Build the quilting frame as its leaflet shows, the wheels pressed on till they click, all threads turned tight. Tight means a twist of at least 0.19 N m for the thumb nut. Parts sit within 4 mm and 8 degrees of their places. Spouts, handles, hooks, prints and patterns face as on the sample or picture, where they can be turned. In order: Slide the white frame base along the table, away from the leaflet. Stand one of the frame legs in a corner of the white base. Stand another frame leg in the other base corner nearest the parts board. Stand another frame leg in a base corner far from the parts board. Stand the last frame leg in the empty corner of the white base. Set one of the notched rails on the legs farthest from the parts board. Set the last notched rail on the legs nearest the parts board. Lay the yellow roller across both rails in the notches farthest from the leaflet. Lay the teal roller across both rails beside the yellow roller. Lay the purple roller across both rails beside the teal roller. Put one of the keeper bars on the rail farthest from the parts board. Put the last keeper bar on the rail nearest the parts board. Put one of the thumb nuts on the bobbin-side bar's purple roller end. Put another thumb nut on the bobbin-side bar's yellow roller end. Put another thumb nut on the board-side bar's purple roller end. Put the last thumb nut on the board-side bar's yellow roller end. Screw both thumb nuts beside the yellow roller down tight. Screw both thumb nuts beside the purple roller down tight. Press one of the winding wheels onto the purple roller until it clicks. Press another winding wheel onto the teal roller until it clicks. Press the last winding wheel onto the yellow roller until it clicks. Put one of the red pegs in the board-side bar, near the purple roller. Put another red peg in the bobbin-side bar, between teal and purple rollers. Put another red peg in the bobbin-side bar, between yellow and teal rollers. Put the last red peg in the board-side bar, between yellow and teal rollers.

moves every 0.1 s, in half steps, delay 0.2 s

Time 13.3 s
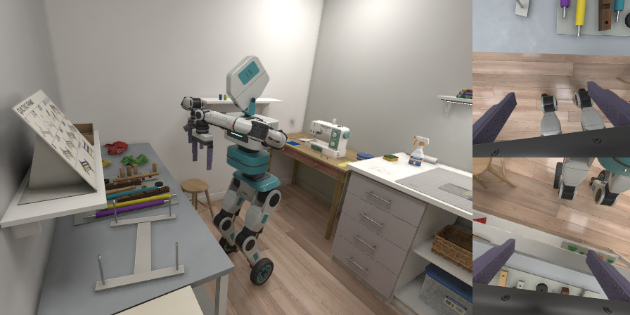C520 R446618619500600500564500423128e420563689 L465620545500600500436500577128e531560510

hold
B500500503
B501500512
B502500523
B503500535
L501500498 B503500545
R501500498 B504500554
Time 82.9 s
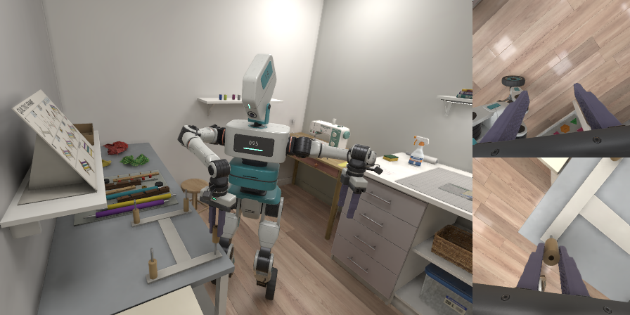C520 R494648442500600499414500551025e456571506 L630633474500600500500500400081e671591532

R500542500501500498500
R500530500
R500520500
R500510500
hold
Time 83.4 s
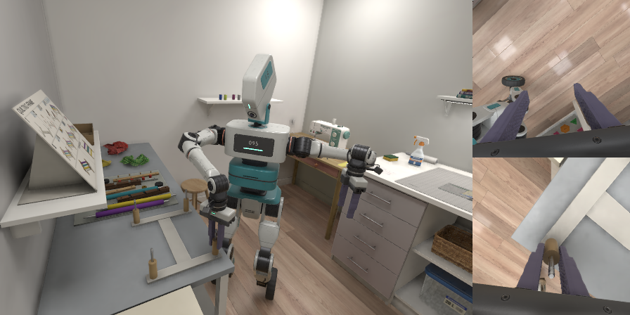C520 R494661441500600500414500551025e457579505 L630633474500600500500500400081e671591532

hold
R500502500500500500519
hold
hold
hold
hold
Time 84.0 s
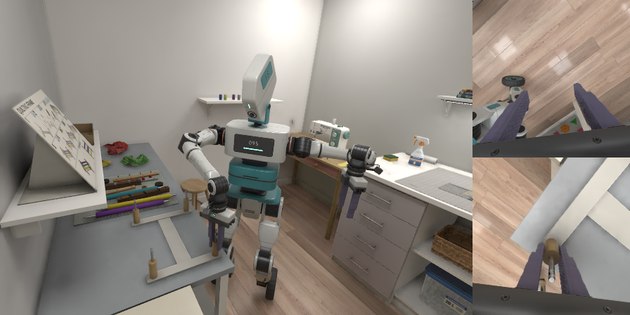C520 R494662441500600500414500551026e457579505 L630633474500600500500500400081e671591532

hold
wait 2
R500470500
R500438500
R500412500
R498402503500500500500e499444512
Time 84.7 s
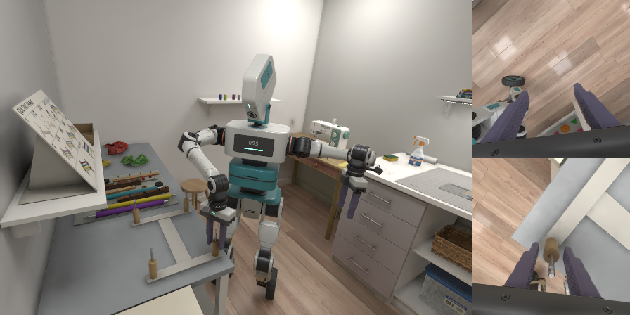C520 R494658441500600500414500551044e457578505 L630633474500600500500500400081e671591532

R481404511497502498500
R459420521494502494500
R433448535493504493500
R415472547493504493500
R410488555493506496500
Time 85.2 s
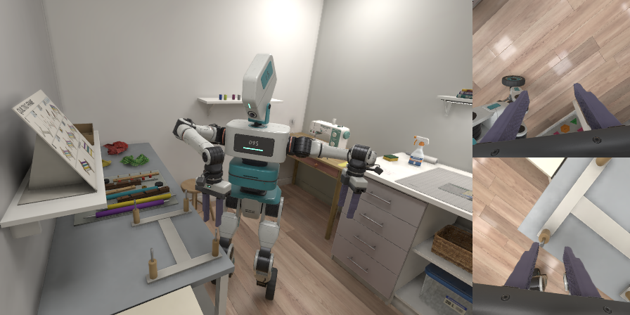C520 R488635445503600496415504552044e450564510 L630633474500600500500500400081e671591532

R412496556493506496500
R412502559493506496500
R410502558495506497500
R411504561495506497500
R413506562494506498500e441514591
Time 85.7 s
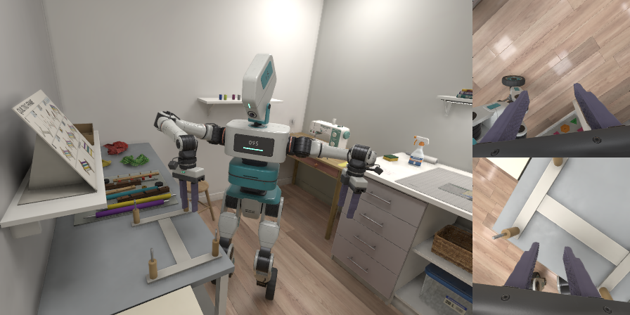C520 R463632460507599488418513556044e423562531 L630633474500600500500500400081e671591532

R413508562496506499500e450516592
R413508562497506501500
R411510563497508501500
R413512564496508502500
R413512564496508502500
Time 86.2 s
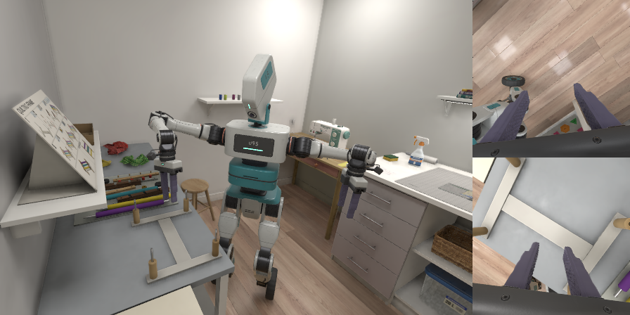C520 R439634477508598482422517560044e407567557 L630633474500600500500500400081e671591531

R411512563498508503500
R411514563497508505500
R413514564497508505500
R415514566498510506500
R413514564498510506500
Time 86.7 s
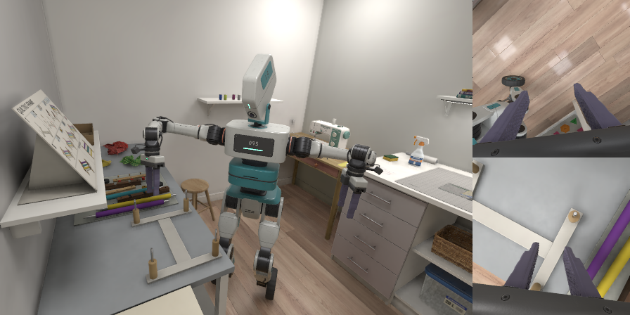C520 R415638495504597477426518565044e401579582 L630633474500600500500500400081e671591532

R412516566497510508500
R412516566499510509500
R414518567499510509500e519540551
R415518566499512509500e521544548
R415518566498512511500
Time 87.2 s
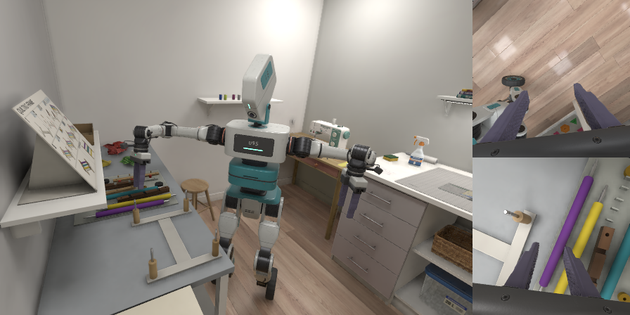C520 R391642514496597475431515571044e404591602 L630633474500600500500500400081e671591531

R412518566499510512500
R411518568499512512500
R414518567498512513500e520526531
R414522567498512513500e521526529
R412522566498512513500e518516524
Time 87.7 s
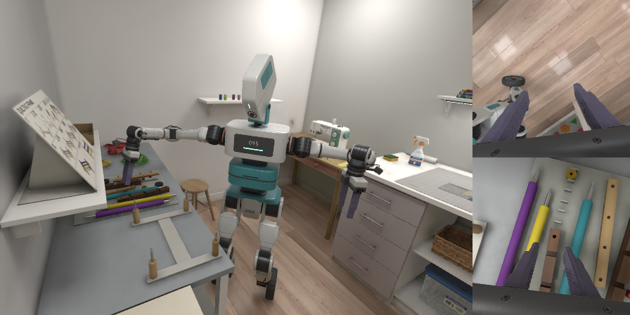C520 R367647532484595474438511578044e410600614 L630633474500600500500500400081e671591532

R414522567500512514500e515514520
R415524566500512514500e513512516
R418526561500512514500e511510512
R426530556500510514500e509510508
R442530543501508513500e507508507
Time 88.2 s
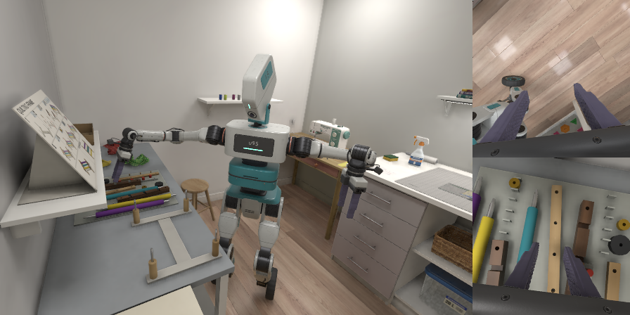C520 R344653551470592475446505584044e415605620 L630633474500600500500500400081e671591532

R460526526501506510500e505508503
R481516511e502504501
R493506503
hold
hold
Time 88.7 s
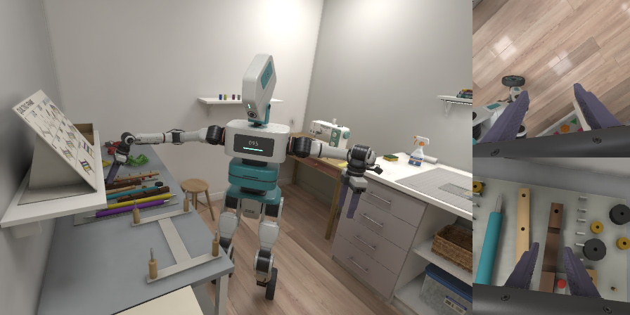C520 R332660559461589477450501587044e417607621 L630633474500600500500500400081e671591532

hold
R495516497
R492532494501502503500
R492534494
R493530496500500500500
R495524497
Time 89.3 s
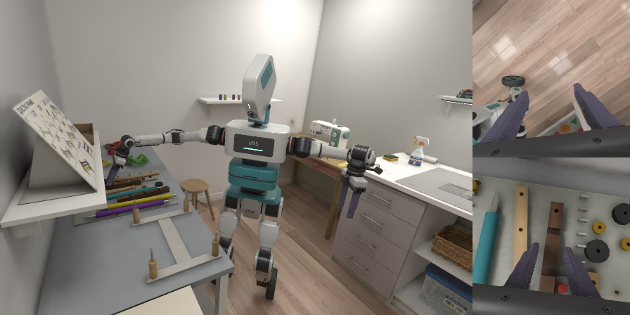C520 R331664558460589478451500587044e416607621 L630633474500600500500500400081e671591531

R497518498
R498510499
hold
hold
R500500500500500500471
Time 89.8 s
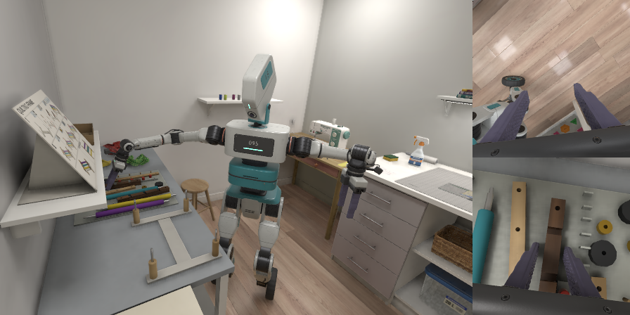C520 R330669558460589478451500587044e415607620 L630633474500600500500500400081e671591531

hold
hold
hold
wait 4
R506474494e502502501
R517448485e502498504
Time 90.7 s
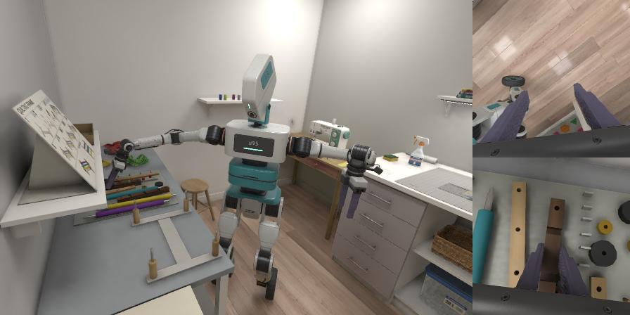C520 R330669558460589478451500587026e415607620 L630633474500600500500500400081e671591531

R540436466e502498504
R561438449502500501500e499494502
R570444439e495490497
R572450435e489488488
R572454433e485488480
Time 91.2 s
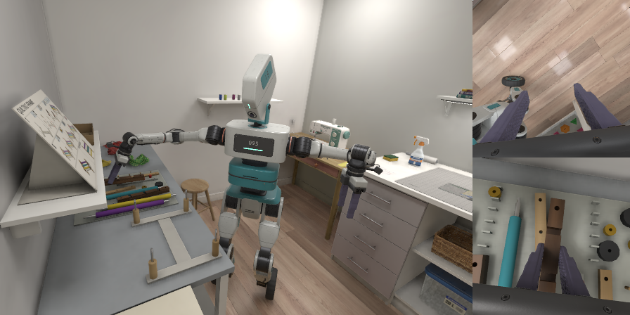C520 R340655549459589478451499587026e416606620 L630633474500600500500500400081e671591531

R574460429501498498500
R575464428
R575466428
R575468428
R576470426
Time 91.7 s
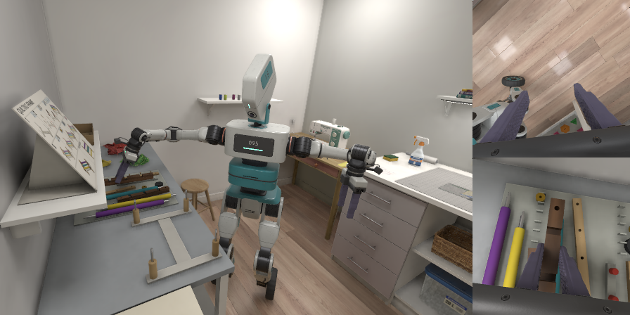C520 R360644530459589479451498587026e411601615 L630633474500600500500500400081e671591531

R575472425
R575474425
R575476425500498500500
R576478423
R574482422e492444412
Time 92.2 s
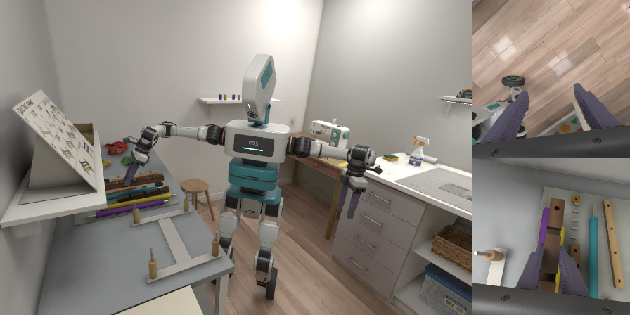C520 R381636509459589479451498587026e404590600 L630633474500600500500500400081e671591531

R574484422e498440410
R573484421
R575488421
R575490421
R574490419
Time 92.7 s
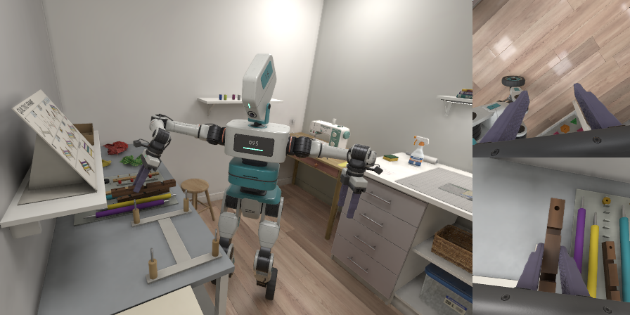C520 R401631488459589479450498587026e402575575 L630633474500600500500500400081e671591532

R572492418e537466406
R574496419e544470409
R574496419e550478411
R572498418e555484414
R570500417
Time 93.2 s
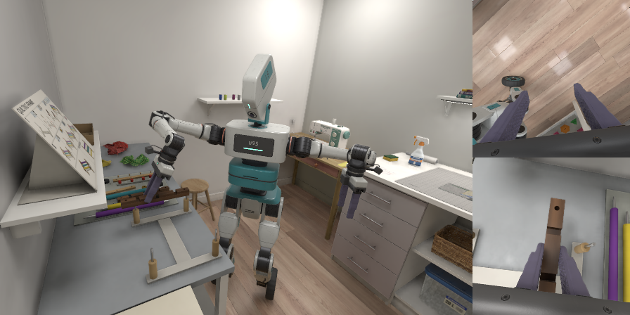C520 R421630465459589479450498587026e411565548 L630633474500600500500500400081e671591531

R572504418498498499500
R570506417
R570508417
R565512421496498499500
R559514427
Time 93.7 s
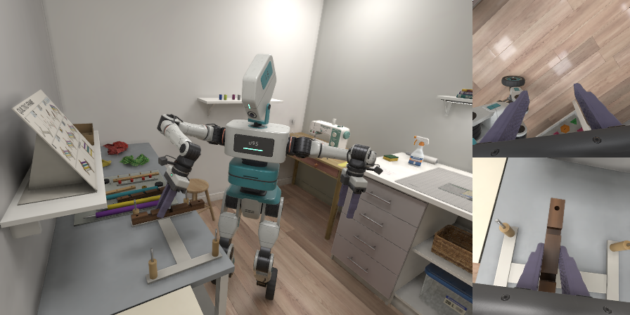C520 R441631442460589479450498587026e429564524 L630633474500600500500500400081e671591531

R546514442
R532514459
R515508478
hold
hold
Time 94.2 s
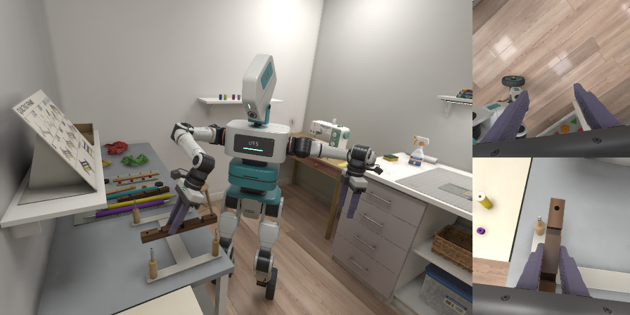C520 R454635427460589477449499586026e448569510 L630633474500600500500500400081e671591531

hold
R500500500
hold
R506500494
R517502482501502498500
R524504475
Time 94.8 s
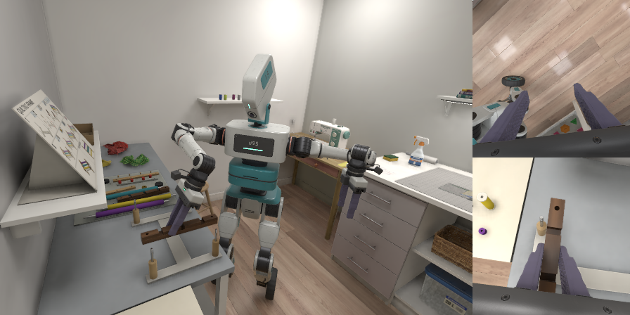C520 R454635426460589477449500586026e449569510 L630633474500600500500500400081e671591531

R521504476
R514506483
R506510492
R501514498
R500514500
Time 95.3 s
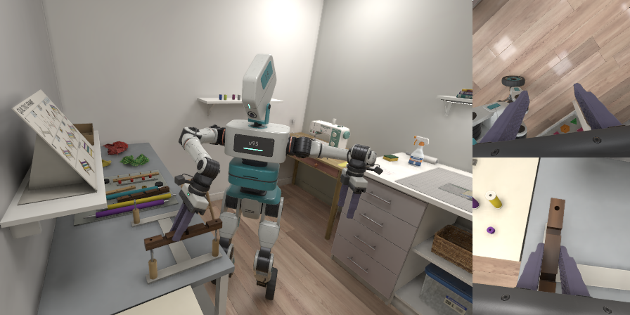C520 R459637421461589478450500587026e457572506 L630633474500600500500500400081e671591531

R500510500
hold
hold
hold
R500506500
R499514502
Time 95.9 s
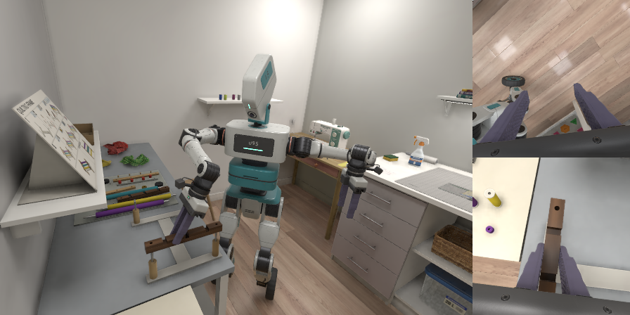C520 R459639421461589477450500587026e457574505 L630633474500600500500500400081e671591531

R499516502
R500514500
hold
R502502501
hold
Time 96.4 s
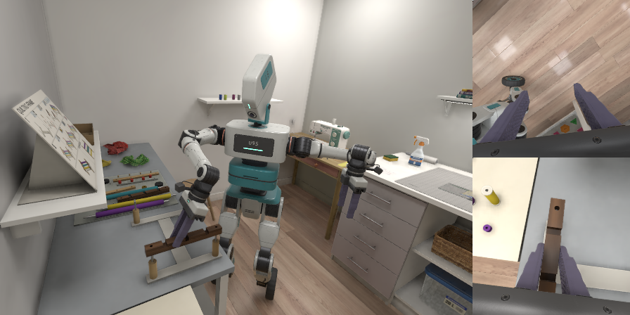C520 R459643421461589477450500587026e457575505 L630633474500600500500500400081e671591531

hold
R500514500
R500528500
R498532499
R501528498
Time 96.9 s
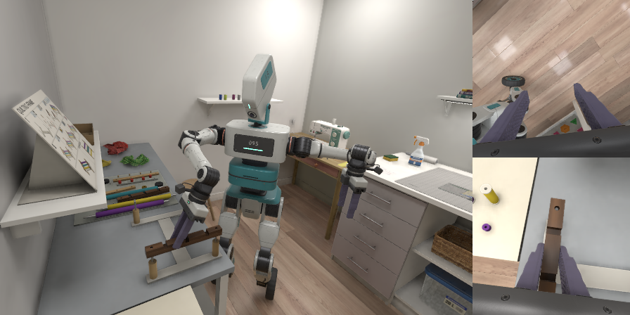C520 R459645421461589478450500587026e457576505 L630633474500600500500500400081e671591531

R500522500
R500518500
R500510500
hold
hold
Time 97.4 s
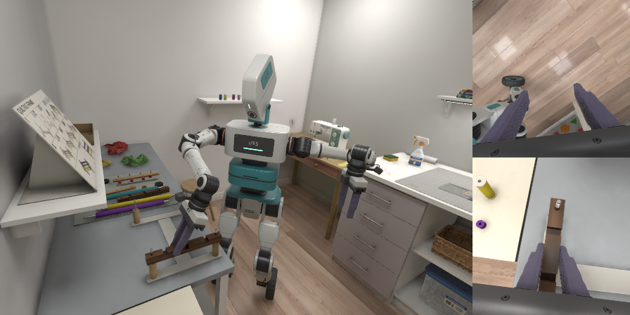C520 R459652421461589477450500587026e457580505 L630633474500600500500500400081e671591531

R500500500500500500518
hold
hold
hold
hold
hold
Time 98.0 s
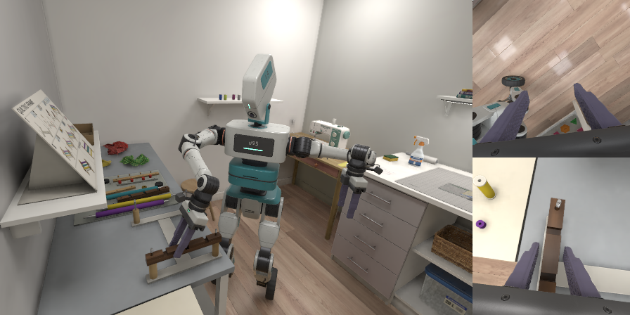C520 R459652421460589477450500587044e457580505 L630633474500600500500500400081e671591531

R499472502
R494444508499500497500
R475440534503498492500
R453452562505498489500
R440468578506498487500
R439480587507498486500e399472567
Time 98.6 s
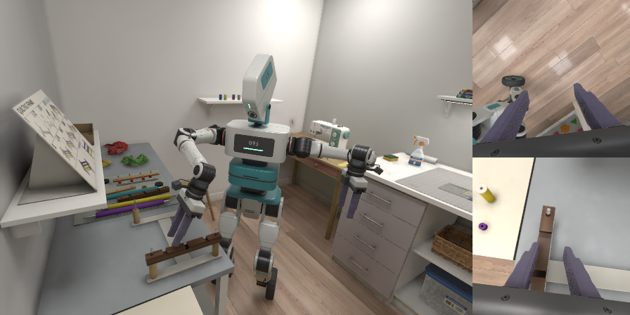C520 R455641426464590478449501586044e451574507 L630633474500600500500500400081e671591531

R440488590509496487500
R440494592509496487500
R440498592509498487500
R439500591509498487500
R439504591509498487500
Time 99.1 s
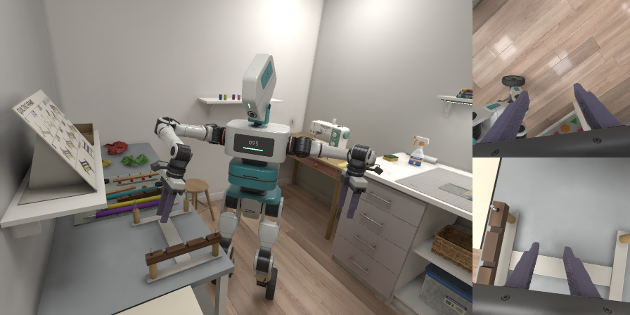C520 R439637450476595482447502585044e424568527 L630633474500600500500500400081e671591532

R439504591508498488500
R440506590508498491500
R441508591508498491500
R441510591508496491500
R440512590507496490500
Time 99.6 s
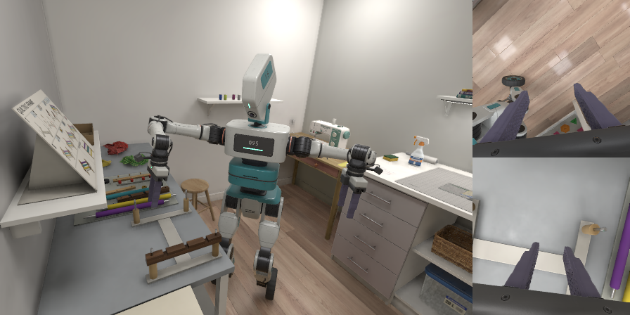C520 R422638475486598488445503583044e408572551 L630633474500600500500500400081e671591532

R440514590506498492500
R441516588507498493500
R441518588507498493500
R441520588506498494500
R440524590507498497500
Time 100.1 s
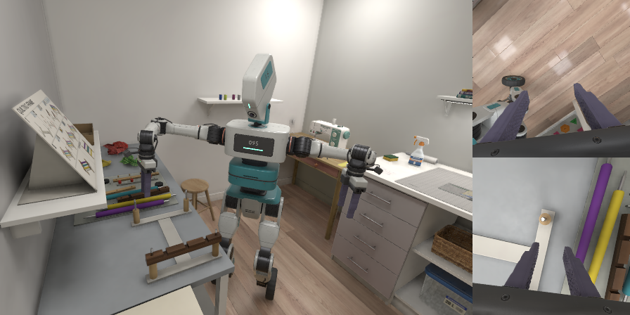C520 R406641499495600493443503582044e401580576 L630633474500600500500500400081e671591532

R441526588507498497500
R442530586505498496500
R443536585504498498500e517530564
R446542577504498498500e517528553
R452546567e515524542
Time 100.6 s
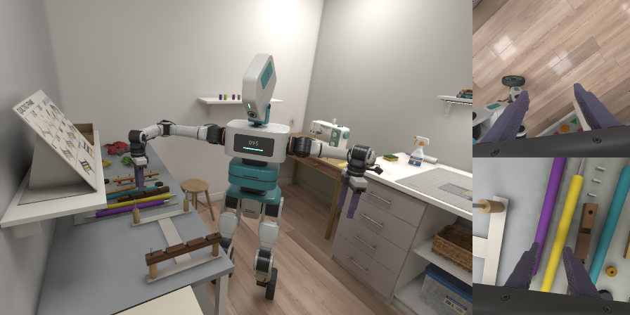C520 R390649524500600497441502581044e403588597 L630633474500600500500500400081e671591532

R469546546503498502500
R482542527
R493524510502500501500
R498508503
hold
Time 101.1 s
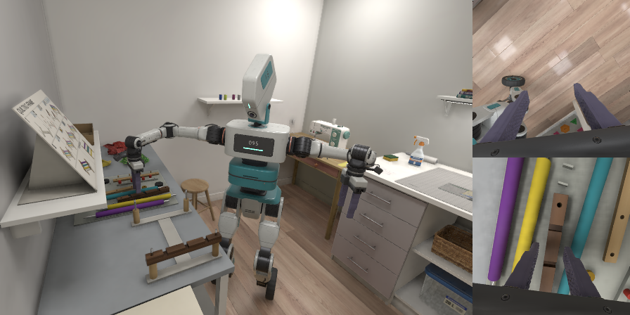C520 R381660537500600500440500580044e407593608 L630633474500600500500500400081e671591532

hold
R500516500
R500534500
R500538500
R500530500
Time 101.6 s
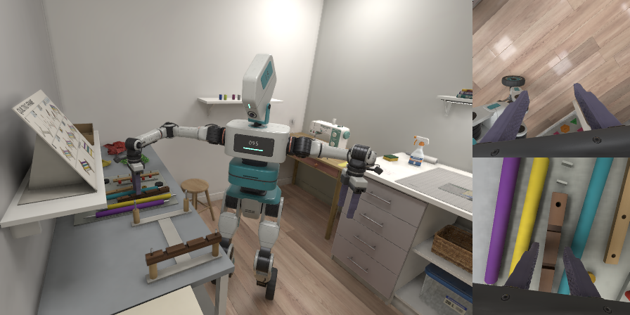C520 R381663537500600500440500580044e407593608 L630633474500600500500500400081e671591532

R500524500
R500518500
R500510500
hold
hold
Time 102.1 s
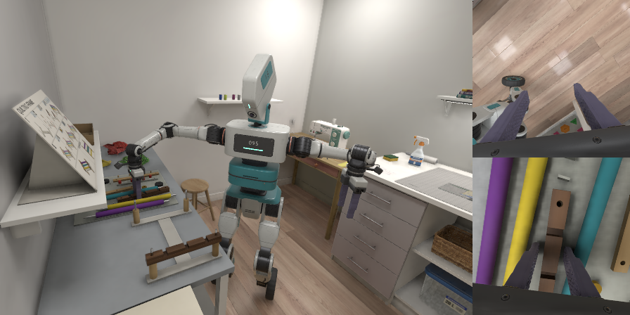C520 R381670537500600500440500580044e406592607 L630633474500600500500500400081e671591532

R500500500500500500472
hold
hold
hold
hold
hold
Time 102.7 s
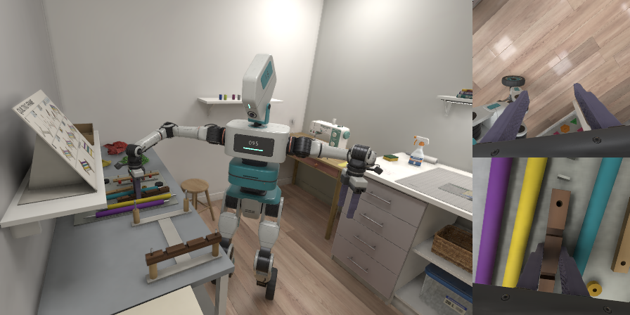C520 R381670537500600500440500580026e406592607 L630633474500600500500500400081e671591532

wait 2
R503476495
R508450488501502498500
R521434476501504498500
R535428459503504499500
R544428450503504499500
R547432445501506498500
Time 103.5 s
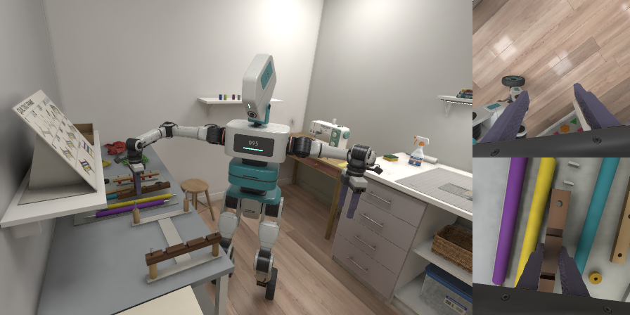C520 R384659534500600500442500581026e406592606 L630633474500600500500500400081e671591532

R552440444500506500500
R555444440500506500500
R557448437
R556454434498504499500
R555466436498506499500e498466438
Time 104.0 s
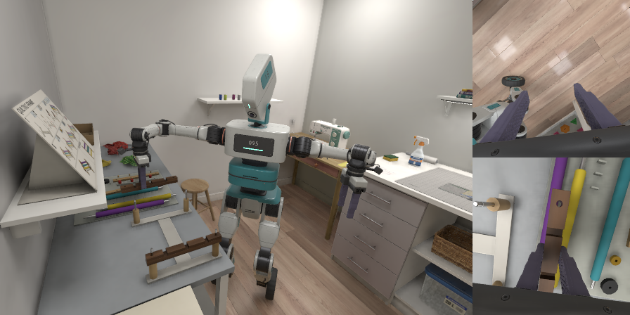C520 R398642518500600501446499584026e402586593 L630633474500600500500500400081e671591532

R552476441e500468442
R542488451499504502500e502476453
R532502466e502486468
R517504482
hold
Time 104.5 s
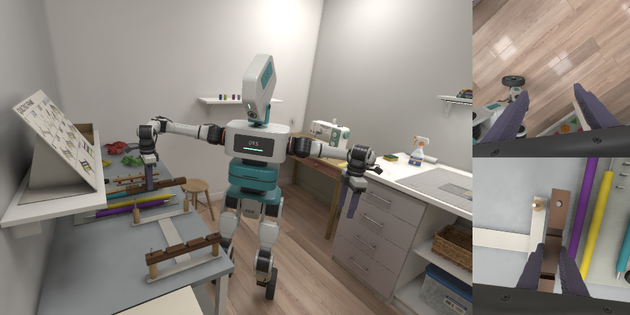C520 R411636502499600501450499586026e401578577 L630633474500600500500500400081e671591531

R500500500498500499500
hold
R501500498
R509502487
R518504476501500498500
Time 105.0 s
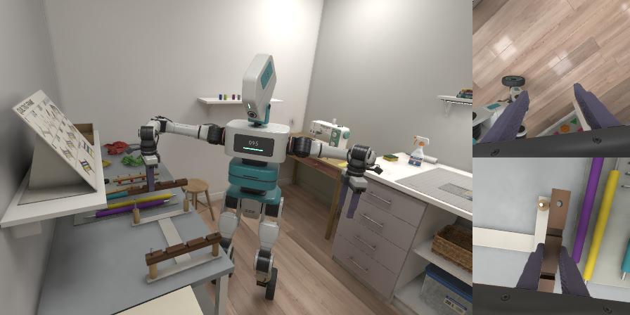C520 R412636501499600500450500586026e402577575 L630633474500600500500500400081e671591532

R522504474
R520506477
R511510488
R503512495498498499500
R500514500
